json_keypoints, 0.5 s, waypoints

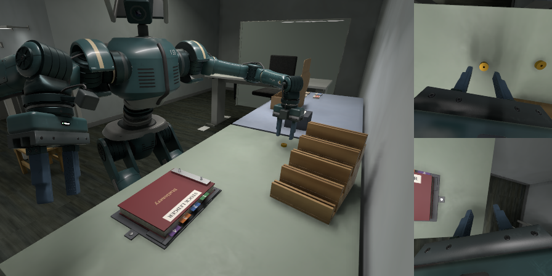R 467 -446 184, 40 -20 -90, 51 -77 39, 46. L 466 361 54, 1 -1 -100, 100 1 1, 47. Base. Camera 849 -502 410, -64 66 -39, 72 70 1
{"right": {"points": [419.8, -422.4, 291.9, 450.7, -420.9, 171.3, 484.0, -471.5, 197.2]}, "left": {"points": [465.4, 361.9, 174.1, 499.4, 361.6, 54.2, 432.8, 361.0, 53.9]}, "base": [0.0, 0.0, 0.000]}

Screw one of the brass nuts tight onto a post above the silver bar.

{"right": {"points": [419.9, -422.5, 291.8, 450.8, -421.0, 171.3, 484.1, -471.5, 197.2]}, "left": {"points": [467.4, 362.9, 151.7, 497.3, 362.3, 31.9, 438.7, 362.0, 31.6]}}
